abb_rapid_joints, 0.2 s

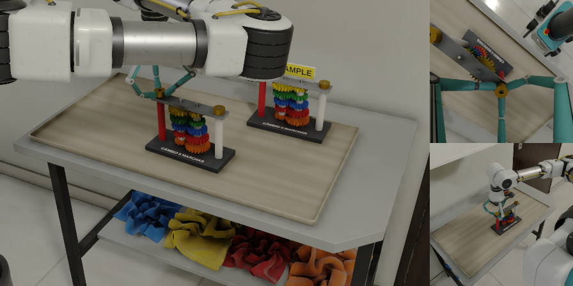R joints 84 48 -85 127 82 -92 -25, 492 -143 124, 0 0 -100, -23 97 0, 22, tips 0 -18 167, 15 8 167, -15 9 167. Torso joints 289. Base. Camera -379 -822 739, 71 43 -55, 52 -85 0
MoveAbsJ [84.2,48.2,-84.6,127.3,82.4,-92.4,-24.8], vmax, fine, tool0;
g_MoveTo 22.0;
Set_thumb [0.0,-17.5,166.5];
Set_index [15.4,8.1,167.1];
Set_middle [-14.6,9.2,166.9];
Set_torso [288.6];
Set_base [0.0,0.0,0.0];

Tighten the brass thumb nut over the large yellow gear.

MoveAbsJ [83.0,48.1,-83.1,127.2,82.1,-93.3,11.6], vmax, fine, tool0;
g_MoveTo 6.9;
Set_thumb [0.0,-12.6,163.6];
Set_index [8.2,5.3,163.9];
Set_middle [-9.0,5.2,163.8];
Set_base [0.0,0.1,0.0];
